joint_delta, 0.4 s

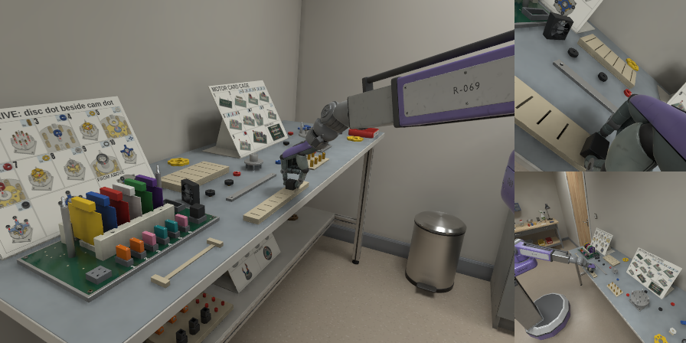R joints 48 74 132 30 -47 -52, 553 -447 35, 0 1 -100, 98 -20 0, 5, tips 15 31 122, 16 66 123, 7 35 84, -9 31 76, -17 32 67. Torso joints 704. Base. Camera 336 520 394, 30 -90 -32, -95 -32 2

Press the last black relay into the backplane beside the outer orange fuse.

R499520493490483515495t502517494i502482496m500498494r500498494l501500494 B500500500
